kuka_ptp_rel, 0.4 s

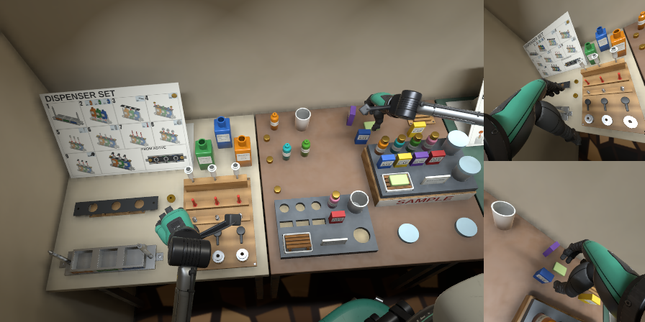R joints 104 61 -111 90 59 -59 70, 599 -375 116, 0 1 -100, 88 -47 -1, 48, tips 15 16 124, 24 78 125, 6 79 125, -10 40 67, -21 39 60. L joints 78 69 -60 109 65 -76 38, 538 295 242, 1 1 -100, -100 0 -1, 96, tips 15 12 123, 21 -106 124, 4 -106 125, -13 -107 122, -28 -104 102. Torso joints 270. Base. Camera 216 294 1056, 45 -23 -87, -53 -84 -6

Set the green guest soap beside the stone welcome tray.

R: PTP_REL {A1 -7.55, A2 -3.14, A3 0.17, A4 -12.53, A5 1.34, A6 9.88, A7 -4.76}
R: GRIP(47.5)
L: PTP_REL {A1 -0.01, A2 0.11, A3 0.03, A4 0.11, A5 0.04, A6 0.02, A7 0.02}
